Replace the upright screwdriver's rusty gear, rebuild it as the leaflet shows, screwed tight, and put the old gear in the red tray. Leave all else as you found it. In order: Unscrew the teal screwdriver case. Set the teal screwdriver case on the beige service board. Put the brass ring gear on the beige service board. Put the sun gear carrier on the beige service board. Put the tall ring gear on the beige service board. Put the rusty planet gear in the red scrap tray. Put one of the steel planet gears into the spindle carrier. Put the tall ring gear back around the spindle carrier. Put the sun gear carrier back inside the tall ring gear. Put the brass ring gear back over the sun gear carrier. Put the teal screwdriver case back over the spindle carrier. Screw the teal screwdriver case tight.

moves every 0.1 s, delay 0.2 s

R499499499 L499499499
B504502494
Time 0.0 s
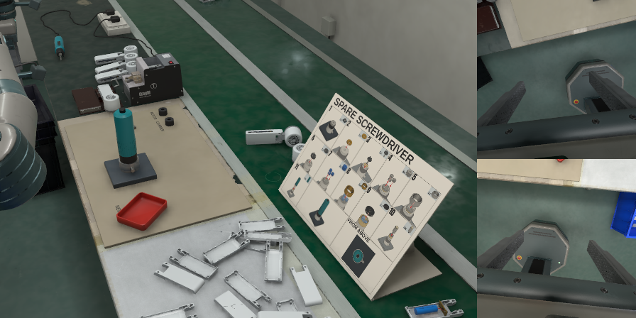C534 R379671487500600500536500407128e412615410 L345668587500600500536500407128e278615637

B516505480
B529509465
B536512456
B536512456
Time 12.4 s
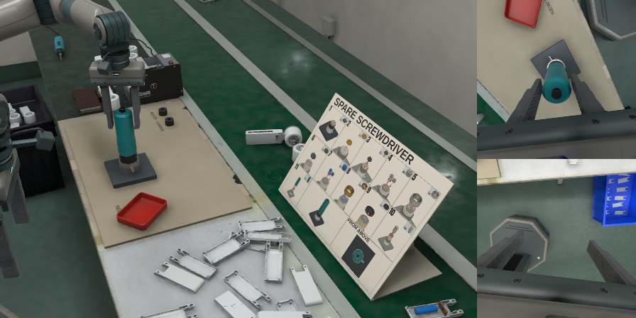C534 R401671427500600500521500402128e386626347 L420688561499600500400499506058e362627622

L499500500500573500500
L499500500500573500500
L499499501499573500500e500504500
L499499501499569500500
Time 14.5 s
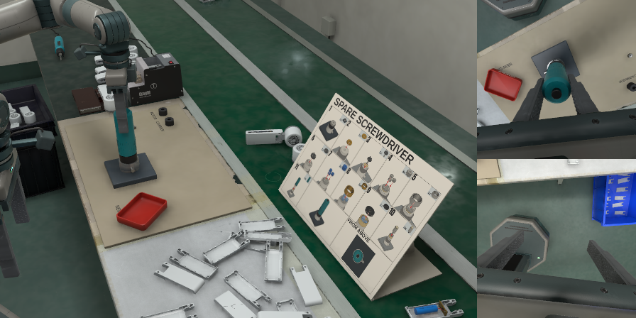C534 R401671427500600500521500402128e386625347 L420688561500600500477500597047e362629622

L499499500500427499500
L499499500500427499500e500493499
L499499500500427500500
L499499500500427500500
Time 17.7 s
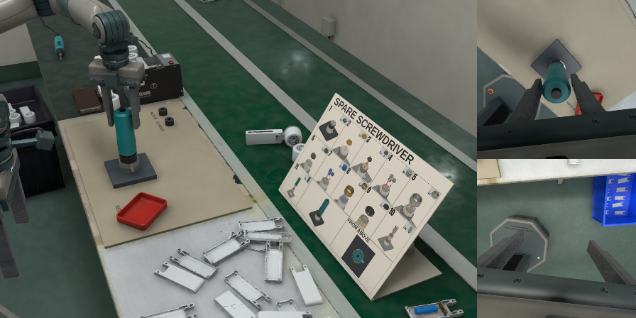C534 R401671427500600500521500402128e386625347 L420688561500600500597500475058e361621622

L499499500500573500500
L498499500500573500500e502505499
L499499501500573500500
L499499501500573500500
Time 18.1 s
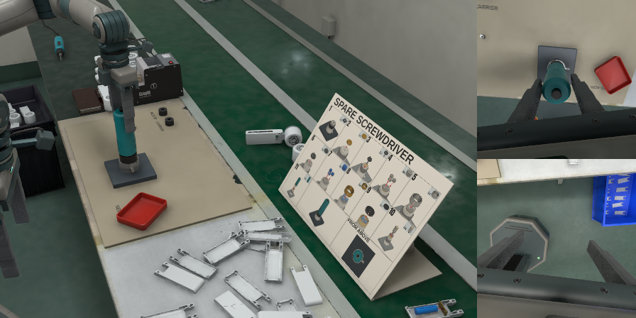C534 R401671427500600500521500402128e386625347 L420688561500600500545500411058e361624622

L499499500500573500500
L499499500500573500500e503506498
L499500500501573500500
L499500500501573500500
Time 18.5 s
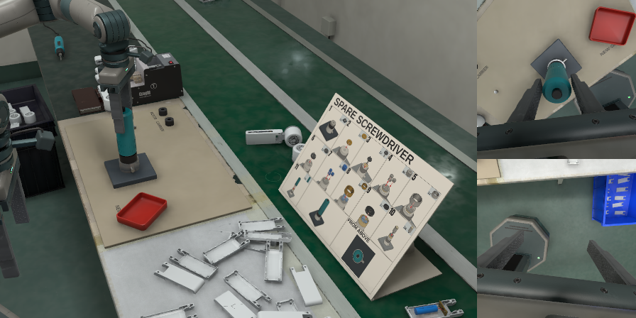C534 R401671427500600500521500402128e386625347 L420688561500600499477499403058e361625622

L499499500500573500500e502502498
L499499500500572500500
L499499501500572500500
L499499501500573500500
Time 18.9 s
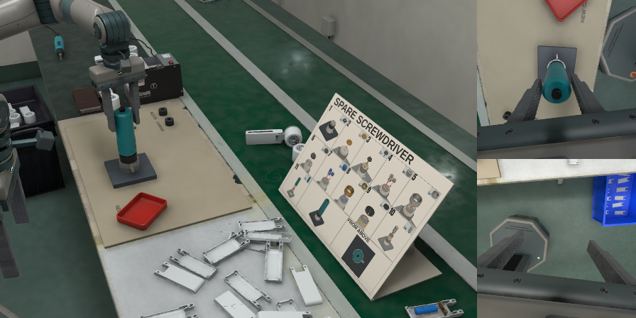C534 R401671427500600500521500402128e386625347 L420688560499600500414500449058e362627622

L499499501500573500500e501505500
L499499500500573500500
L499499500500573500500
L498500500500573500500
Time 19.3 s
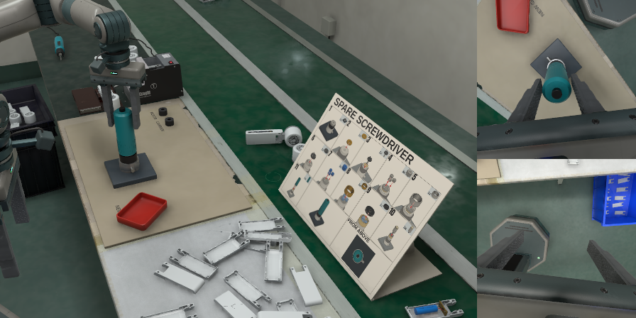C534 R401671427500600500521500402128e386626347 L420688561499600500403499525058e362628622

L498500500499573500500e500503500
L499499501499573500500
L499499501499569500500
L499498500500551500500
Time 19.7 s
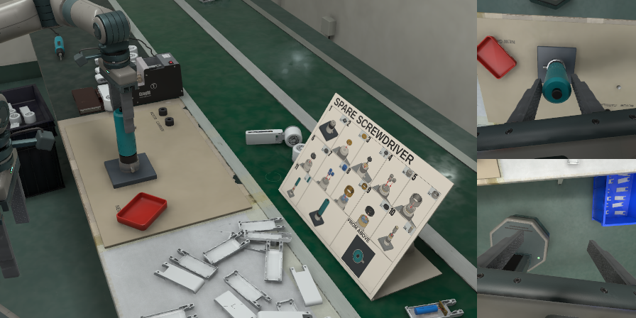C534 R401671427500600500521500402128e386625347 L420688561500600501450499587058e362629622

L499499500
hold
hold
hold
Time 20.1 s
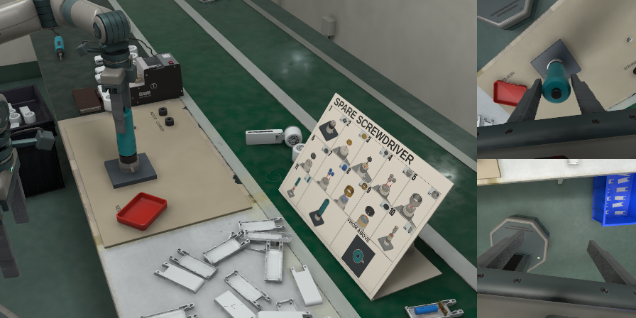C534 R401671427500600500521500402128e386626347 L420688561500600500511500599058e362630622

hold
L499499500500500499460
L499499500500500499460
L499499501500500500460
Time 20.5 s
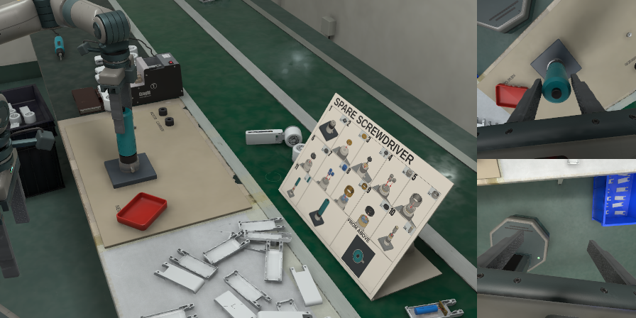C534 R401671427500600500521500402128e386626347 L420688561500600500512500599058e362630622

L499499500500500500490
L499499500500496500490
L499499500500478500490
L499499500500457500500e500497500
L499499500500440500500
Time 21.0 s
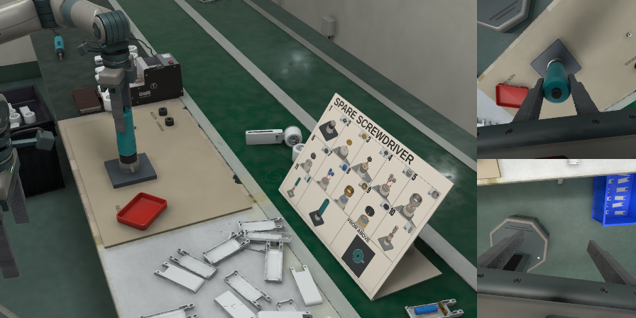C534 R401671427500600500521500402128e386626347 L420688561500600500512500599047e362630622

L499499500500432500500
L499499500500429500500
L499499500500427499500e500497500
L499499500500427499500
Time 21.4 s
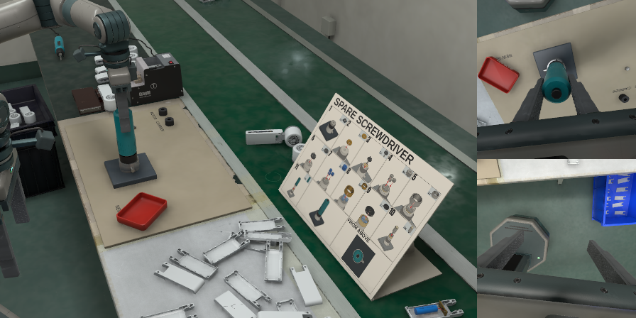C534 R401671427500600500521500402128e386625347 L420688561500600500450500587047e362629622

L499499500500427500500e500493499
L499499500500427500500
L499499500500427500500
L499499500500427500500
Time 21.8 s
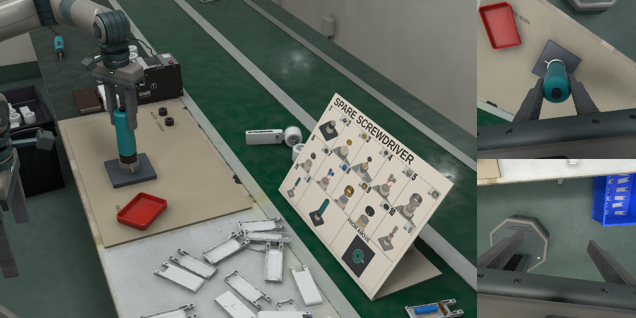C534 R401671427500600500521500402128e386625347 L420688561499600500406500535047e362628622

L499499500500427500500e500494499
L499499500500427500500
L499499500500427500500
L499499500501427500500
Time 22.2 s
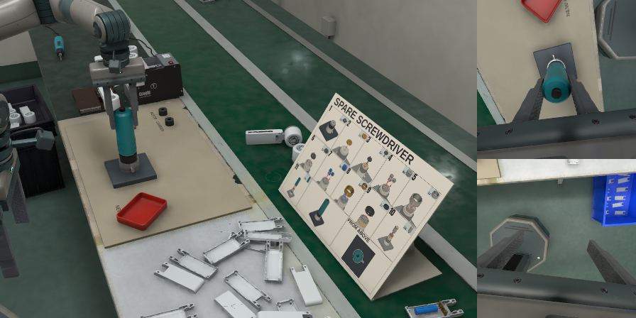C534 R401671427500600500521500402128e386626347 L420687561500600500414499449047e361626622

L499499500500427500500
L499499500500427500500e501496499
L499499500500427500500
L499499501500427500500e501493498
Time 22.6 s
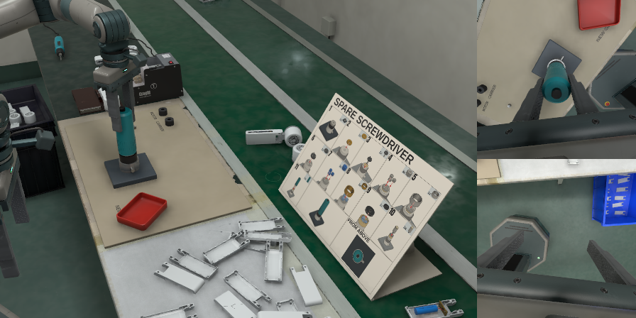C534 R401671427500600500521500402128e386626347 L420687561500600499477499403047e361625622

L499499501500427500500
L499499501500427500500
L499499501500427500500e501494498
L499499501500427500500
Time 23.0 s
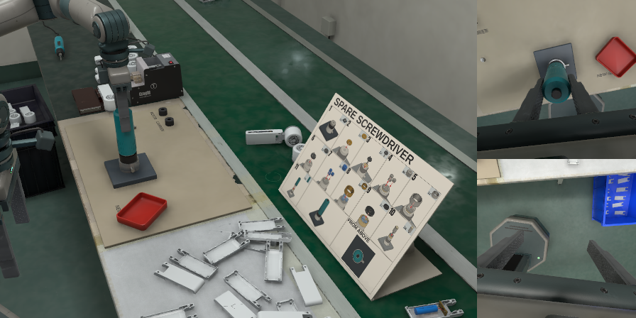C534 R401671427500600500521500402128e386625347 L420687561500600500553499415047e361623622

L499499501500431500500
L499499501500449500500
hold
L499499501500487500500
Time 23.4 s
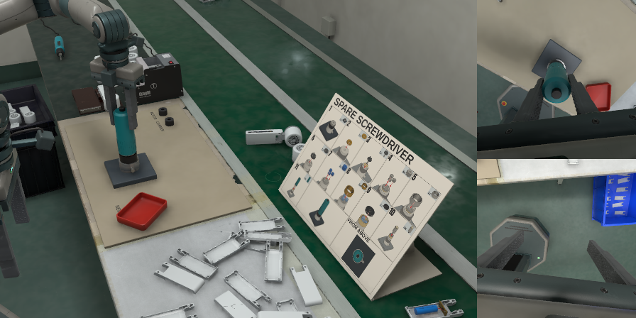C534 R401671427500600500521500402128e386625347 L420687561500600500595500468047e361621622

hold
hold
hold
L499499501500500500511
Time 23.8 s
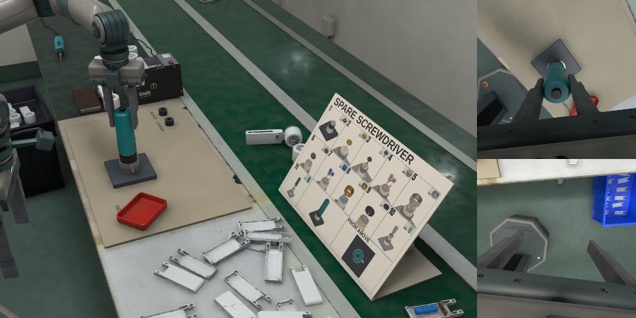C534 R401671427500600500521500402128e386625347 L420687561500600500600500493047e361621622

hold
hold
hold
L499499500500504500500
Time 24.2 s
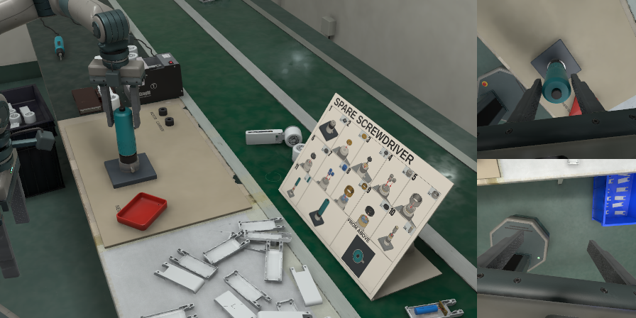C534 R401671427500600500521500402128e386625347 L420687561500600500600500494058e361621622

L499499499500522500500e502500498
L499499500500543500500
L499500500500560500500
L499500500500568500500e502506499
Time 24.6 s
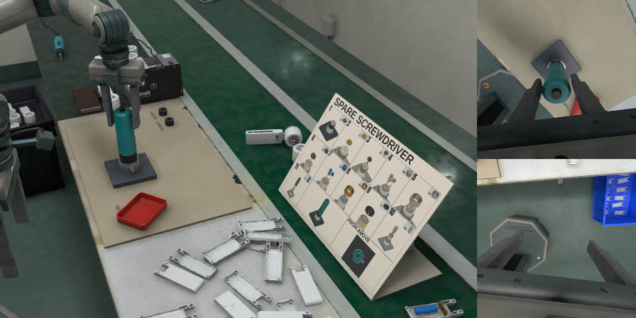C534 R401671427500600500521500402128e386625347 L420687561500600500599500488058e361621622

L499500500500572500500
L499499500500573500500
L499499500500573500500e502505499
L498499501500573500500
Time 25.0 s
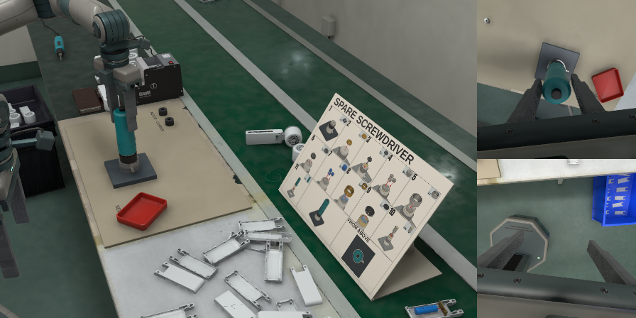C534 R401671427500600500521500402128e386625347 L420687561500600500569500428058e361622622

L498499501500573500500
L498499500500573500500
L499499500500573500500e503505498
L499499500501573500500
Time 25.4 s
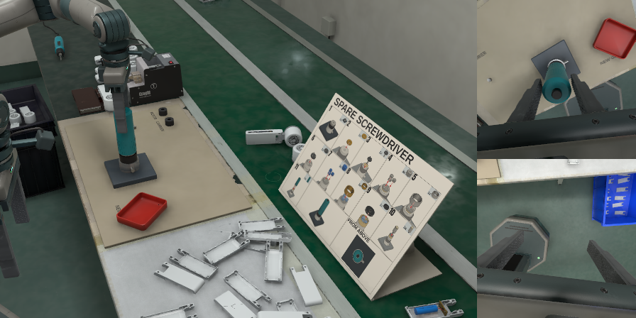C534 R401671427500600500521500402128e386625347 L420687561500600499487499401058e361625622

L499500500500573500500
L499500500500573500500
L499499501500572500500e502505499
L499499501500572499500
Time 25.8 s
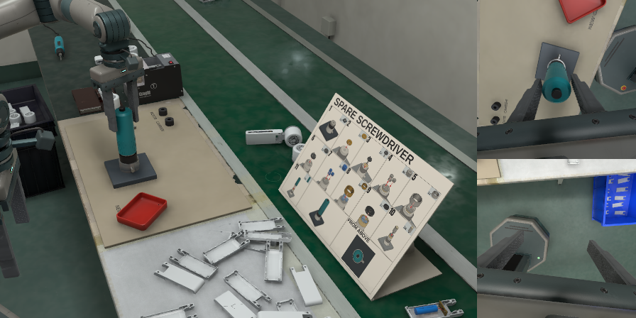C534 R401671427500600500521500402128e386625347 L420687561499600500426500433058e361626622

L499499501500573499500
L499499500500573500500e501503499
L499499500500573500500
L499499500500573500500
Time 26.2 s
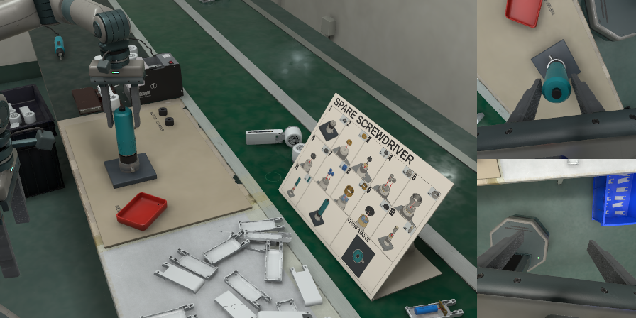C534 R401671427500600500521500402128e386625347 L420687561500600500401500515058e362628622

L499499500500573500500
L499500500500573500500e501505500
L499499500500573500500
L499499500500569500500
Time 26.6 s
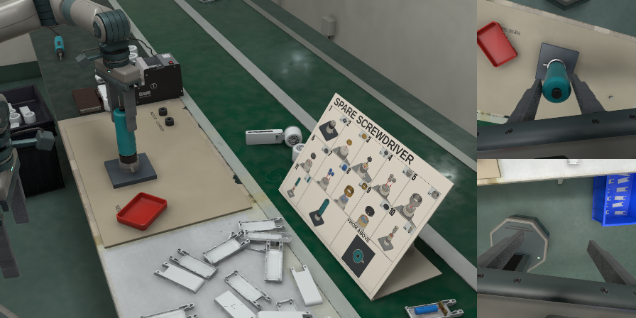C534 R401671427500600500521500402128e386626347 L420687561500600500442500581058e362629622

L499499500500551500500
hold
hold
L499499501
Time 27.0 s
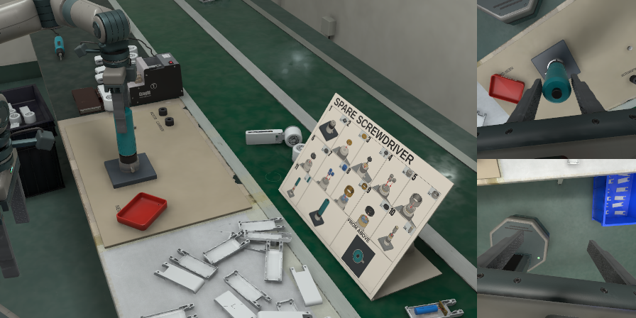C534 R401671427500600500521500402128e386625347 L420687561500600500506500600058e362630622

hold
hold
L499499500500500500460
L499499500500500500460
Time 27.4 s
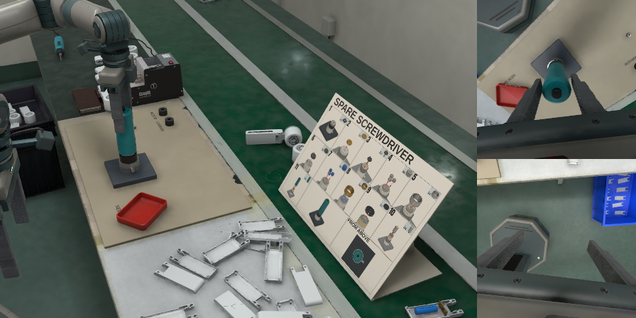C534 R401671427500600500521500402128e386625347 L420687561500600500512500599058e362630622

L499499500500500500460
L499499500500500500490
L499499500500497500490
L499499500500478500490e500498500
L499499500500457499500
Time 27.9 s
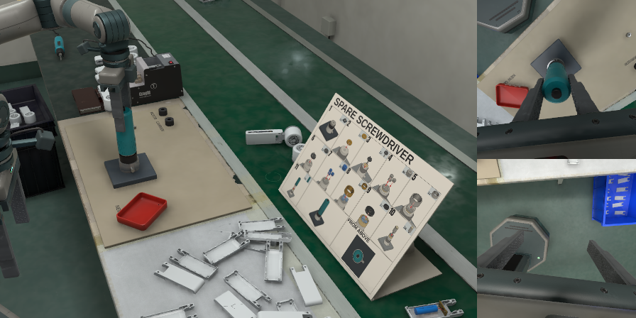C534 R401671427500600500521500402128e386625347 L420687561500600501512500599047e362630622

L499499500500439499500e499494500
L499499500500432499500
L499499500500429499500
L499499500500428499500
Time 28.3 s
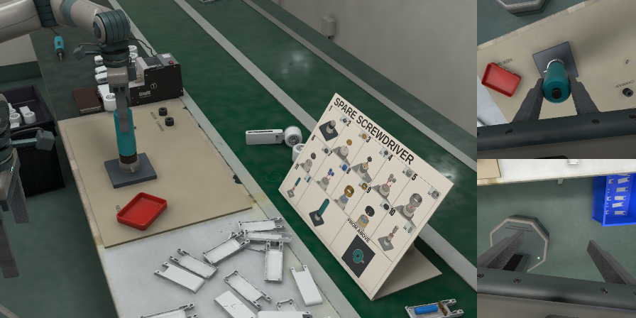C534 R401671427500600500521500402128e386626347 L420687561500600500459500591047e362629622

L499499500500427499500e500496500
L499499500500427499500
L499499500500427500500
L499499500500427500500e500494499
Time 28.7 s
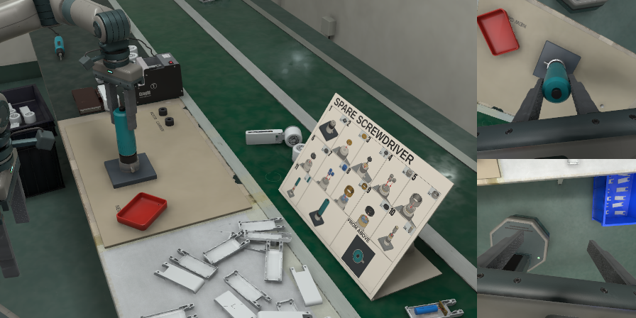C534 R401671428500600500521500402128e386625347 L420687561499600500406500535047e362628622

L499499500501427500500
L499499500501427500500
L499499500501427500500
L499499501501427500500
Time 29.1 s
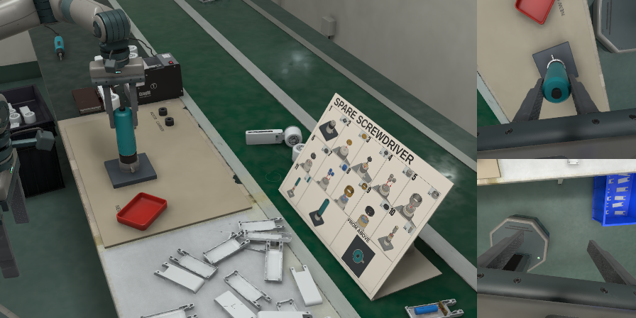C534 R401671427500600500521500402128e386625347 L420687561500600500406499467047e361626622

L499499501501427500500e501496499
L499499501501427500500
L499499501500427500500e501492498
L499499500500427500500
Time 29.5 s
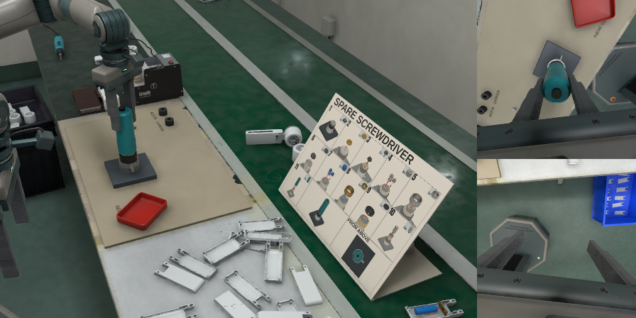C534 R401671427500600500521500402128e386625347 L420687561500600499458499409047e361625622

L499499500500427500500
L499499500500427500500
L499499500500427500500e501495498
L499499500500427500500
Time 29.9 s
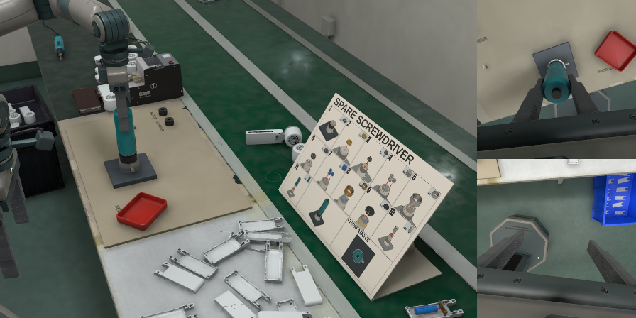C534 R401671427500600500521500402128e386625347 L420687561500600500535499406047e361623622

L499499501500427500500e501491497
L499499501500430500500
L499497501500449500500
L499495500500470500500
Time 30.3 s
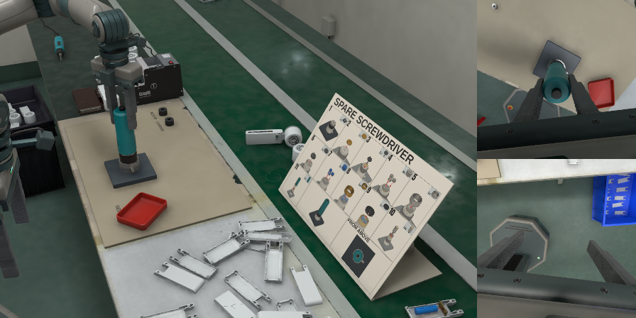C534 R401671427500600500521500402128e386625347 L420687561501600500591500460047e361621622

L499495500
hold
hold
hold
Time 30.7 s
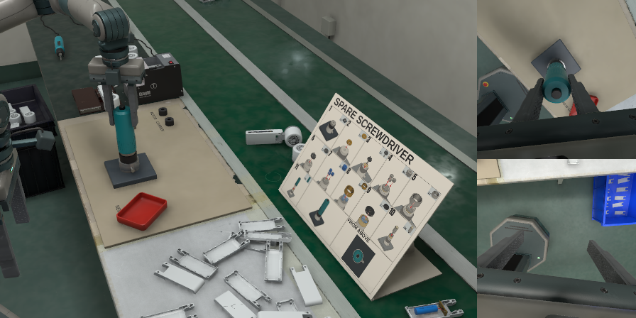C534 R401671427500600500521500402128e386625347 L420686561500600500600500493047e361620622

hold
L499484500
L499469500
L499453500
L498446500
